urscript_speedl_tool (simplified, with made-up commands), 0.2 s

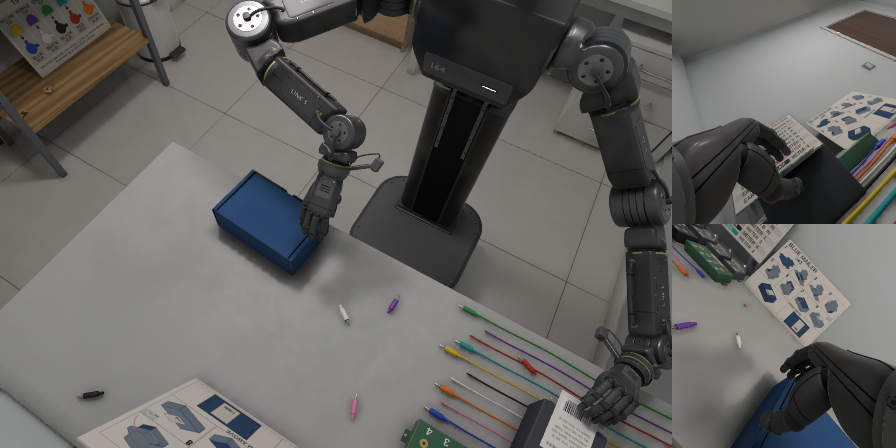R 3 820 473, -4 99 -10, -40 -10 -91, 54, tips 13 6 104, 18 73 105, 3 73 106, -11 73 102, -23 73 92. L 478 863 123, -73 44 -52, 36 90 25, 31, tips 13 -18 104, 18 -61 105, 3 -61 106, -11 -62 102, -23 -63 92. Base. Camera 1740, 3 86 50, 100 -3 0

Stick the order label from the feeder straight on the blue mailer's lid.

right: speedl(in_tool([0.000, 0.000, 0.000, 0.00, 0.00, 0.00]), a=5)
right: rq_move(83)
right: set_thumb([0.000, 0.000, 0.000])
right: set_index([0.000, 0.000, 0.000])
right: set_middle([0.000, 0.000, 0.000])
right: set_ring([0.000, 0.000, 0.000])
right: set_little([0.000, 0.000, 0.000])
left: speedl(in_tool([0.000, 0.000, 0.000, 0.00, 0.00, 0.00]), a=5)
left: rq_move(159)
left: set_thumb([0.000, -0.006, 0.001])
left: set_index([0.000, 0.008, -0.002])
left: set_middle([0.000, 0.007, -0.001])
left: set_ring([0.000, 0.008, 0.000])
left: set_little([0.000, 0.007, 0.000])
set_base([0.000, 0.000, 0.00])
